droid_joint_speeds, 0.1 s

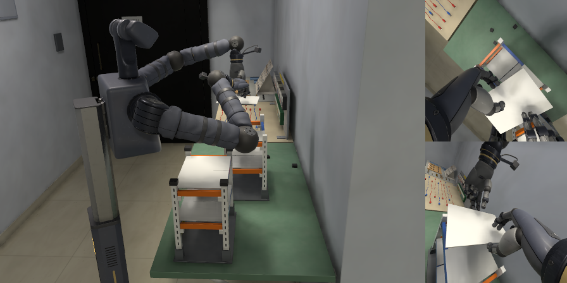R joints 68 15 -58 116 27 -83 57, 532 79 466, 35 30 -88, 82 35 45, 40, tips 15 19 124, 24 74 125, 6 74 125, -10 40 66, -21 39 60. L joints 104 36 -88 69 106 -101 92, 584 183 472, -38 -61 -70, -41 -56 72, 41, tips 15 -19 124, 24 -75 126, 6 -75 126, -10 -40 66, -21 -39 60. Torso joints 859. Base. Camera -176 -1412 903, 34 87 -36, 93 -37 -4

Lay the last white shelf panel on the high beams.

[-0.07, -0.04, -0.24, -0.30, -0.14, 0.40, 0.03, 0.74, 0.000, 0.000, 0.000, 0.000, 0.000, 0.000, 0.000, 0.000, 0.000, 0.000, 0.000, 0.000, 0.000, 0.000, 0.000, -0.16, 0.03, -0.05, -0.19, -0.12, 0.14, -0.22, 0.62, 0.000, 0.000, 0.000, 0.000, 0.000, 0.000, 0.000, 0.000, 0.000, 0.000, 0.000, 0.000, 0.000, 0.000, 0.000, -0.003, 0.000, 0.000, 0.00]
